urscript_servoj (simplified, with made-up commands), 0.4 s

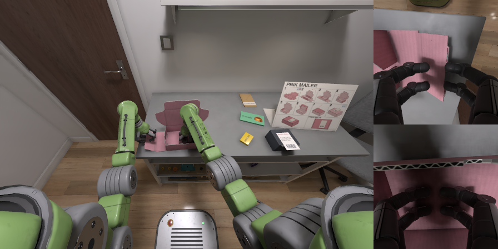R joints -22 8 64 28 42 -123 -30, 547 -13 0, 1 0 -100, -7 100 0, 13, tips 18 -15 131, 18 14 130, -18 14 131, -18 -15 131. L joints 9 -8 82 30 58 -133 -43, 529 236 36, 1 -15 -99, -8 99 -15, 23, tips 18 21 131, 18 -18 130, -18 -17 130, -18 22 131. Torso joints 637. Base. Head 0 50. Camera 106 2 680, 64 0 -77, 0 -100 0
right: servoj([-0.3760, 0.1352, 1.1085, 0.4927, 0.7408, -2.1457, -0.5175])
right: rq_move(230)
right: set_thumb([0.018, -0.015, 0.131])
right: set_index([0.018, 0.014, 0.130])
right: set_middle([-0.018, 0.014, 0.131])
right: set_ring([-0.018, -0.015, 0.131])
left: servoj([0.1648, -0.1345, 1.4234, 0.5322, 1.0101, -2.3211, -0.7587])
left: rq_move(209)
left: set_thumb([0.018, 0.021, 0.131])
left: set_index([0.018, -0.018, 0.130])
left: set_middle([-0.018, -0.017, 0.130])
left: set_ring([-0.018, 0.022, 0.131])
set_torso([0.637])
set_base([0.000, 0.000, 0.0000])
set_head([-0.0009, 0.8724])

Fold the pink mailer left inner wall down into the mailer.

right: servoj([-0.3762, 0.1407, 1.0818, 0.4911, 0.7311, -2.1236, -0.5321])
right: rq_move(204)
right: set_thumb([0.019, -0.020, 0.135])
right: set_index([0.018, 0.022, 0.134])
right: set_middle([-0.018, 0.019, 0.134])
right: set_ring([-0.018, -0.016, 0.133])
left: servoj([0.1288, -0.1246, 1.4576, 0.5005, 1.0348, -2.3431, -0.7043])
left: rq_move(231)
left: set_thumb([0.018, 0.015, 0.129])
left: set_index([0.018, -0.013, 0.128])
left: set_middle([-0.018, -0.013, 0.128])
left: set_ring([-0.018, 0.014, 0.128])
set_torso([0.636])
set_base([0.000, 0.000, -0.0002])
